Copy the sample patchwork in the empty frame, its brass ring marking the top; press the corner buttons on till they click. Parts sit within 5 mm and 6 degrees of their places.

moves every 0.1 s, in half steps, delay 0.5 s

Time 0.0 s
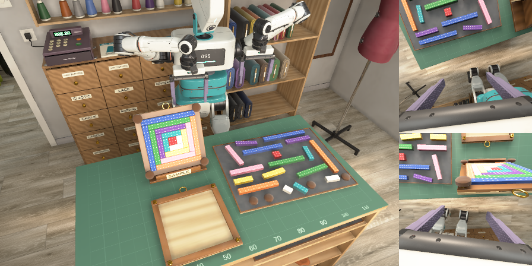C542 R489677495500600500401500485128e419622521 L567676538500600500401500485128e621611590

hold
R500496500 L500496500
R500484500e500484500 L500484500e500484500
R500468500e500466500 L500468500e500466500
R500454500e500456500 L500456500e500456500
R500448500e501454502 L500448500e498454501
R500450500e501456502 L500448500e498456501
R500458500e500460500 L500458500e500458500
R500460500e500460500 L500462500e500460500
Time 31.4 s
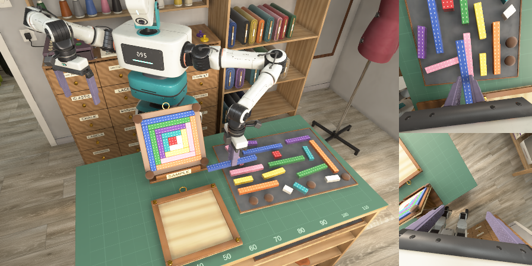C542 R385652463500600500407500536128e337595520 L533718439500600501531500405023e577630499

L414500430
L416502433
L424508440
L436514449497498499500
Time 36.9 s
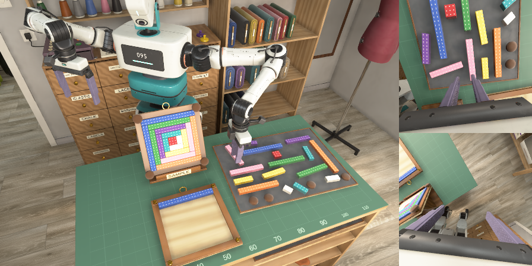C542 R385652463500600500407500536128e337596520 L542716446500600499528499404035e578628506

L571526556e488490548
L558534545502502499500e493498525
L535536528e499504510
L516532512
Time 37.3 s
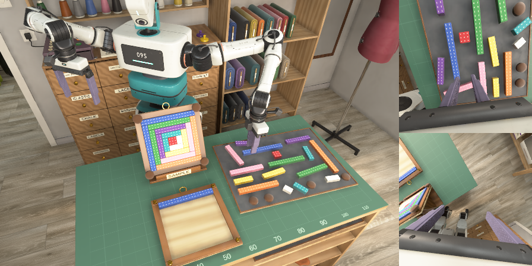C542 R385652463500600500407500536128e337595520 L561716461499600500527500404035e578620526

L505518501
hold
L500500500
hold
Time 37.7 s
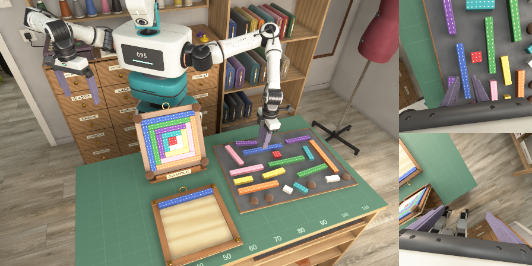C542 R385652463500600500407500536128e337595520 L575722472499600500526500403035e575618537

L498502501
L497512499499500498500
L497524499
L498524501
L500516500
hold
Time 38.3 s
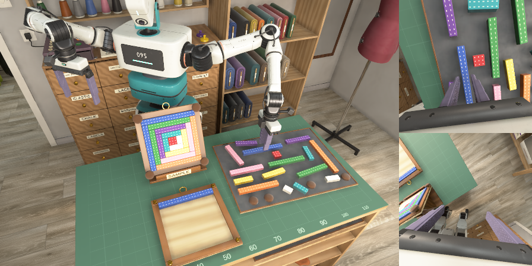C542 R385652463500600500407500536128e337595520 L576726473499600500526500403035e576619537

L500502500
L500500500500500500465
hold
hold
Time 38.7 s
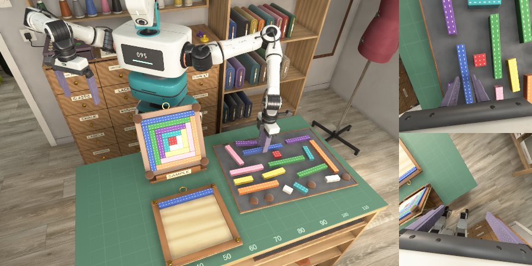C542 R385652463500600500407500536128e337595520 L575730473500600500526500403035e576619535

hold
hold
hold
hold
hold
